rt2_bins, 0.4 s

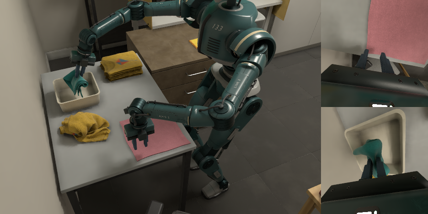R 678 -254 139, 37 -1 -93, -93 1 -37, 13. L 530 222 63, 1 0 -100, -100 1 -1, 35. Base. Camera 745 963 988, -28 -68 -68, -92 38 0

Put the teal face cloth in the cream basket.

0 161 126 122 129 110 128 237 128 128 128 128 128 128 175 128 128 128
